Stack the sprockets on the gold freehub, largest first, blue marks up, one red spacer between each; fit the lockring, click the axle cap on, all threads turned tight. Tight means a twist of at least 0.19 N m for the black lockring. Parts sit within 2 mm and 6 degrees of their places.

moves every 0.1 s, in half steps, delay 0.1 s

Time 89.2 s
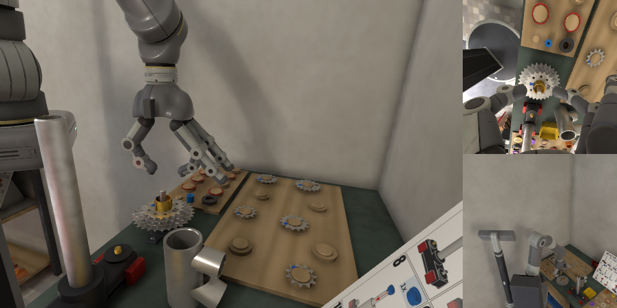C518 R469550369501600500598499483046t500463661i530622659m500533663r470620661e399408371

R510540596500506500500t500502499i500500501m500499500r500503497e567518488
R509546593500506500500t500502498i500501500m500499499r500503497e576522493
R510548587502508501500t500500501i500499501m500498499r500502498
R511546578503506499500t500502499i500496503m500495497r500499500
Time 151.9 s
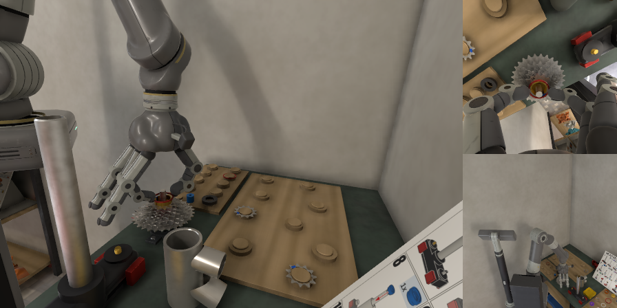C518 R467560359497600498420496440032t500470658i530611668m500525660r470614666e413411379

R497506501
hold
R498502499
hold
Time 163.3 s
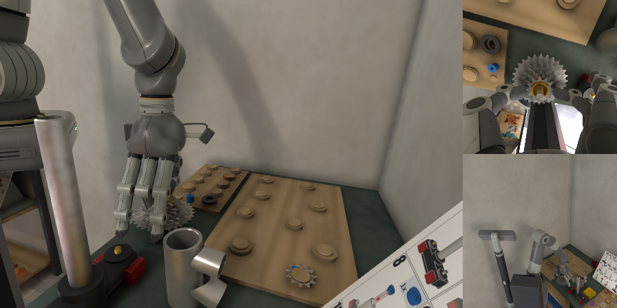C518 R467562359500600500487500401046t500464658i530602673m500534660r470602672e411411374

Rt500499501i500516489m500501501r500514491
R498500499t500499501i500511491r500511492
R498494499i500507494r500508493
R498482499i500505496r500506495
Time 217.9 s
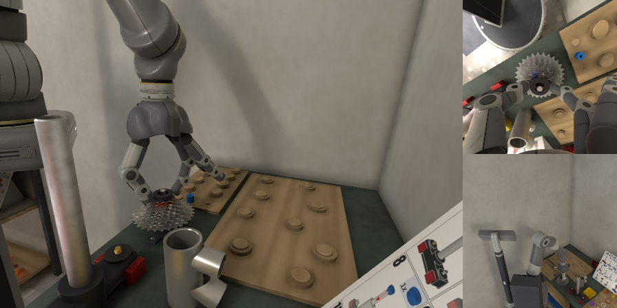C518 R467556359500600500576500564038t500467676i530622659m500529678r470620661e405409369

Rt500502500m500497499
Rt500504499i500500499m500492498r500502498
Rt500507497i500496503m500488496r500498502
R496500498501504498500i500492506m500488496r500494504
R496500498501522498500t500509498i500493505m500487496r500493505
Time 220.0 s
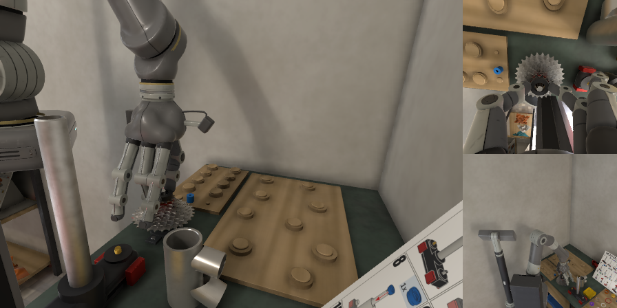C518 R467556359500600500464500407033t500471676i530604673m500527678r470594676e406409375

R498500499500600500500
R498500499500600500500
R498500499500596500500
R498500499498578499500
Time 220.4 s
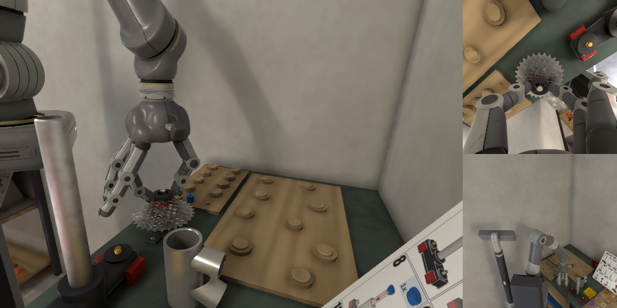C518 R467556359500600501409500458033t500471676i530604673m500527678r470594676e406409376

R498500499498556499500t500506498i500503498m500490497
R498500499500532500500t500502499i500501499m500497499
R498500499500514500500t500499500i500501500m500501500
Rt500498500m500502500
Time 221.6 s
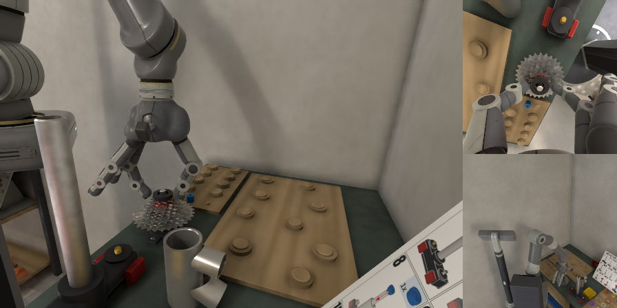C518 R467556359500600500400500503045t500465676i530619662m500533678r470615664e406409377

Rr500505496
Ri500502498r500504497
hold
R498502499500490500500t500492500m500507500
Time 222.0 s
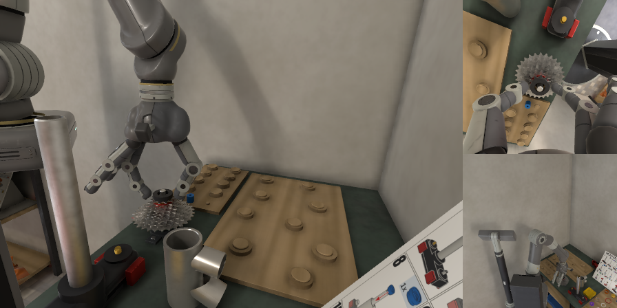C518 R467556359500600500400500503045t500465676i530624657m500533678r470624657e407409377

R498502499500470500500
R498502499500442500500
R498502499502418501500
R498504499502406501500
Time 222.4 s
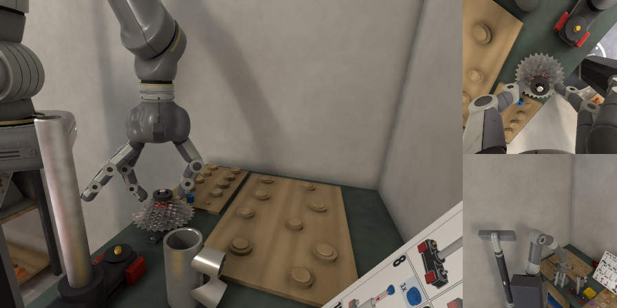C518 R467556359500600500404500471058t500458676i530624657m500540678r470625657e407409377

R496504498500402500500
R496504498500400500500
R498502499501400498500
R499502497501400498500
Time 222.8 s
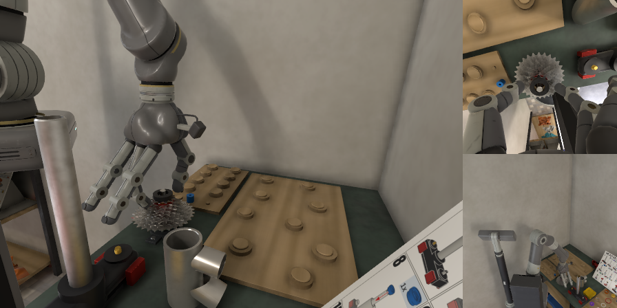C518 R467557359499600500451500413059t500458676i530624657m500540678r470625657e407410375

R496502498500402500500
R498504499500402500500e512504486
R498504499500400500500
R497504496500400500500
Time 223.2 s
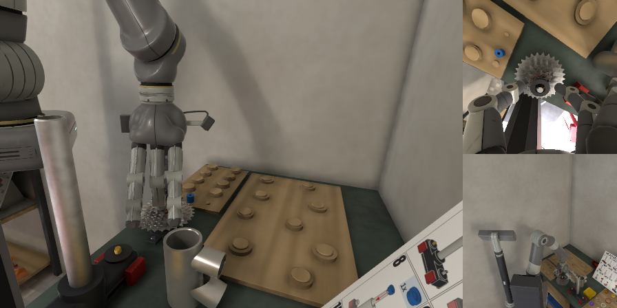C518 R467557359500600500525500403059t500458676i530624657m500540678r470625657e407410373

R498502499500402500500
R498502499500402500500
R498504499500400500500
R496504498502402501500
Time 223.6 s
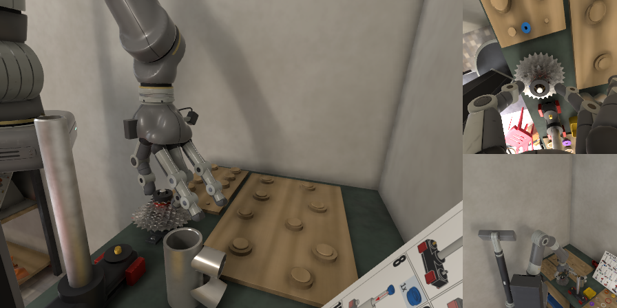C518 R467558359500600499585499448059t500458676i530624657m500540678r470625657e406410371

R496502498502402501500
R499502497500400500500
R499502497500400500500
R498502499500402500500
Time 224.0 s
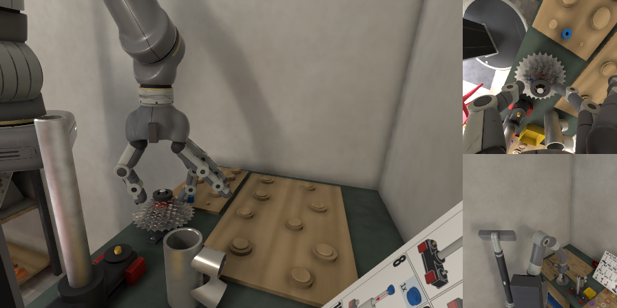C518 R467558359500600500597500522059t500458676i530624657m500540678r470625657e406410369

R496502498500402500500
R496500498500400500500e506504480
R498500499500400500500
R499502497500414500500
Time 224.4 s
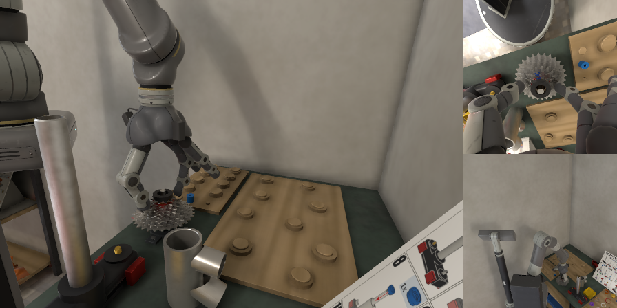C518 R467558359500600500554500584059t500458676i530624657m500540678r470625657e406410366

R498502499500434500500
R498500499502458501500
hold
R498502499501498498500
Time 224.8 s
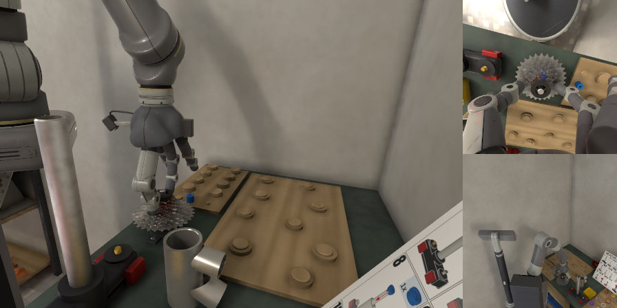C518 R467558359500600500513500599059t500458676i530624657m500540678r470625657e406410364

hold
R498500499500500500500
hold
hold
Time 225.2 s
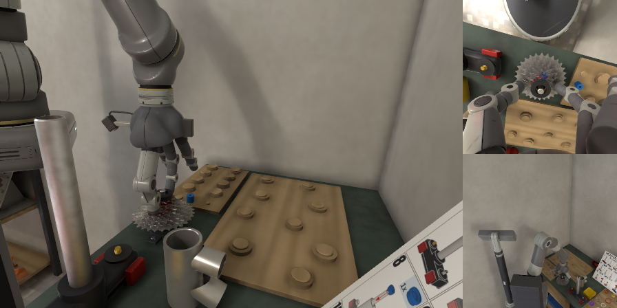C518 R467558359500600500513500599059t500458676i530624657m500540678r470625657e405410364

R497498496
R498496495
R498498495
R497500496
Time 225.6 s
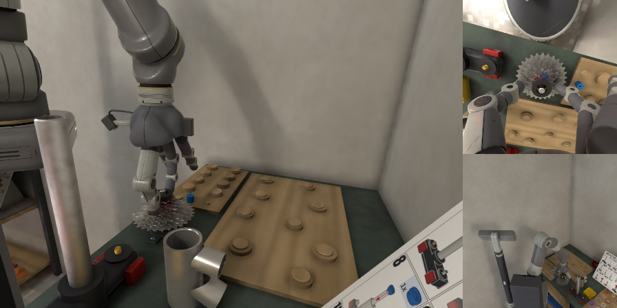C518 R467558358500600500513500599059t500458676i530624657m500540678r470625657e405410364

R496500495
R496500495
hold
R496502498
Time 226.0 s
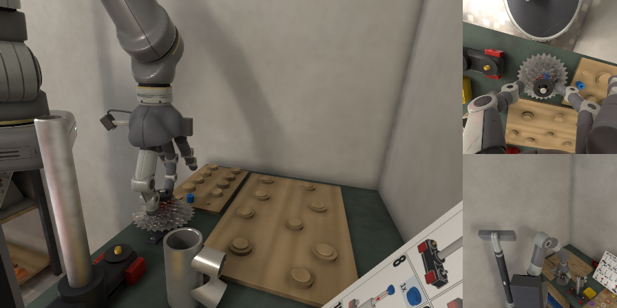C518 R467558357500600500513500599059t500458676i530624657m500540678r470625657e405410364

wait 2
R499498502
R498498504
R498500504
hold
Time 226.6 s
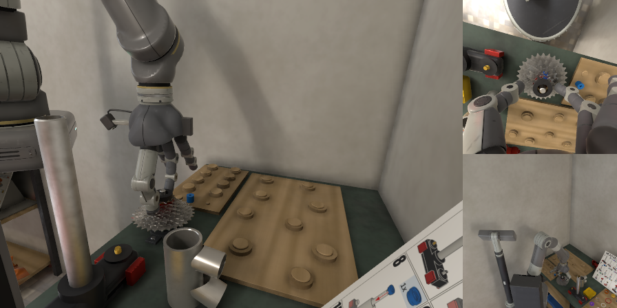C518 R467557358500600500513500599059t500458676i530624657m500540678r470625657e405410365

R498500499
hold
hold
hold
R499502497500486500500
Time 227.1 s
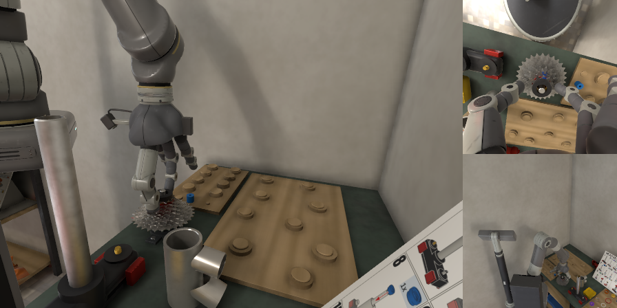C518 R467557358500600500513500599059t500458676i530624657m500540678r470625657e405410365

R501502498500472500500
R501502498500466500500
R500502500500466500500
R498502499500466500500
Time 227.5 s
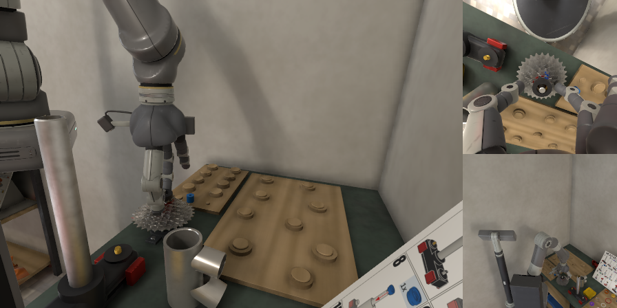C518 R467557358500600500492500600059t500458676i530624657m500540678r470625657e405410364

R499500497500468500500
R500500496500482500500
R498502495
hold
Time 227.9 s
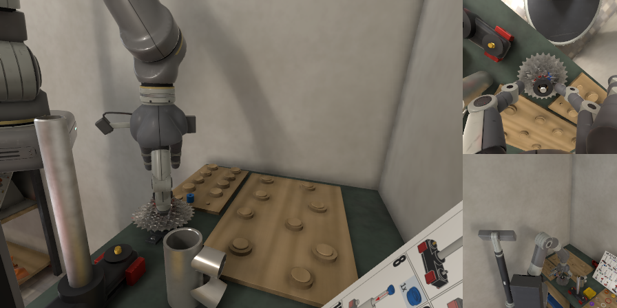C518 R468557358500600500474500597059t500458676i530624657m500540678r470625657e405410363

R497500496
R497500496
hold
R496500498
hold
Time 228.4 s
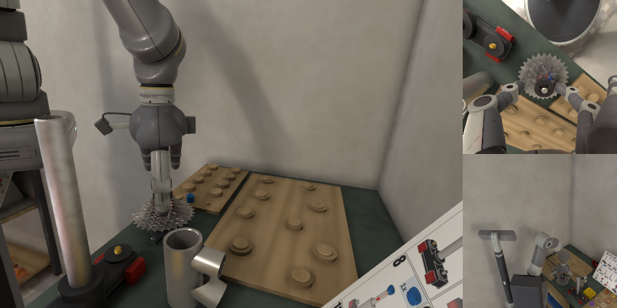C518 R468558357500600500475500597059t500458676i530624657m500540678r470625657e405410363

R495500502
R494500506
hold
hold
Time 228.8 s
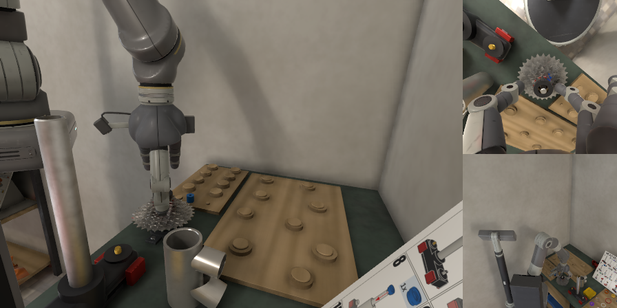C518 R467557358500600500475500597059t500458676i530624657m500540678r470625657e405410363

R498500499
hold
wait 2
R498496504500486500500t500501500m500499500
R496492507500472500500t500504500m500495500
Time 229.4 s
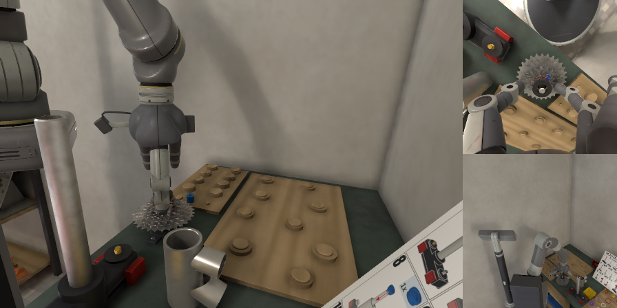C518 R467557358500600500475500597059t500458676i530624657m500540678r470625657e405410363

R497496505501466498500t500505500
R497500501501464498500t500505500m500494500
R498500499500452500500t500501500m500499500
R498500499500442500500t500503500i500498502m500494499r500499501
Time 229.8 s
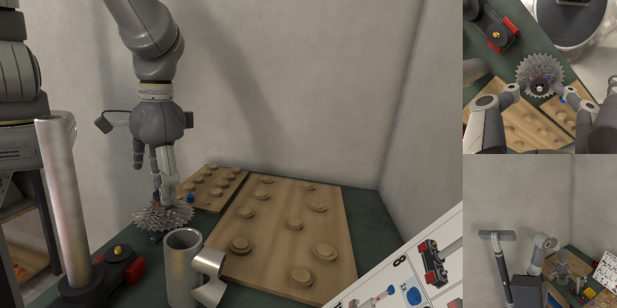C518 R467556359500600500452500588051t500461676i530624657m500535678r470625657e403410364

R498500499500448500500t500503500i500501500m500496500r500499500
R498500499500466500500t500511500m500495500r500499500
R498502499500504500500m500495500r500501499
R498502499500540500500t500505500m500495500
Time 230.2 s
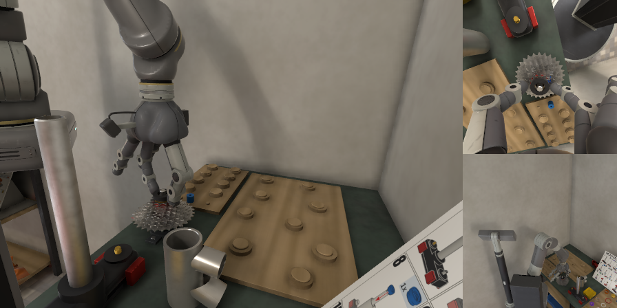C518 R467556359500600500423500564042t500466676i530625657m500531678r470623658e403410363

R496502498500570500500t500501500m500498500
R496500498500592500500t500503499i500497502m500494498r500497502
R496500498500598500500t500506498i500493506m500490497r500493506
R498500499500600500500t500508497i500493506m500489496r500493506
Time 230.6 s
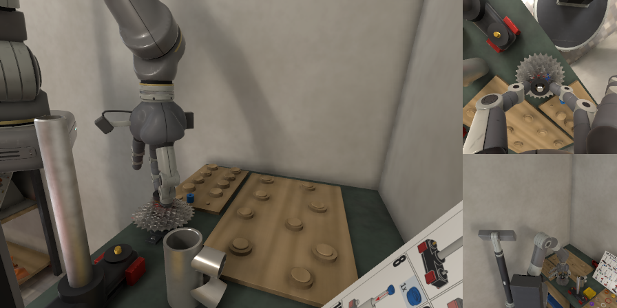C518 R467556359500600500463500593035t500470676i530624657m500528678r470624657e404410364

R498500499500600500500i500492506r500492506
R498500499501600498500t500508498i500492506m500489497r500492506
R498500499501598498500i500492506r500492506
R498500499500598500500i500492505r500492505
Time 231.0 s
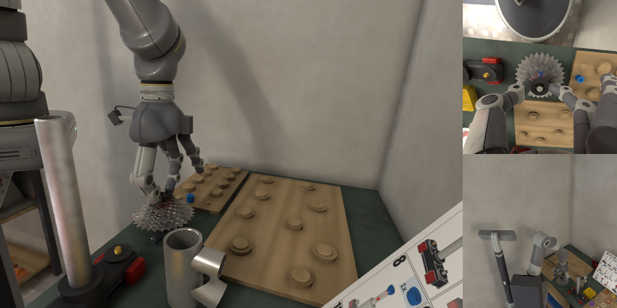C518 R467556359500600500538500592033t500471675i530615665m500527677r470615665e404410367

R498500499500600500500i500492505r500492505
R498500499500600500500i500492505r500492505
R498500499500598500500i500492505r500492505e512502499
R498500499500600500500i500492504r500492504
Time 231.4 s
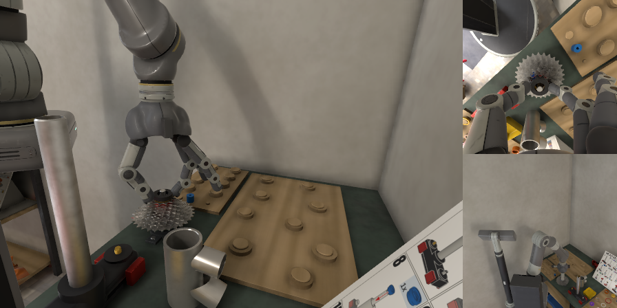C518 R467556359500600500591500540033t500471676i530605671m500527678r470605671e405409369

R496500498500600500500
R497500501500598500500
R497500501500598500500i500497501r500497501
R498500499500600500500
